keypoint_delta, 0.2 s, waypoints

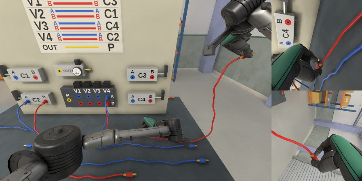R 375 73 407, 82 57 3, -4 1 100, 2, tips 14 35 124, 16 59 125, 6 45 63, -10 43 56, -22 42 51. L 31 457 396, -61 79 7, -8 2 -100, 1, tips 14 -36 124, 17 -60 125, 6 -44 63, -10 -42 56, -22 -42 50. Base. Head 0 22. Camera 501, 0 46 89, 100 0 0

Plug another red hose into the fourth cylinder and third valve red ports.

R476511482496506528491507518t502519494i503484494m500500500r500500500l501499501 L487465487503500525506501515t503482493i502519492m500499499r499499499l500500500
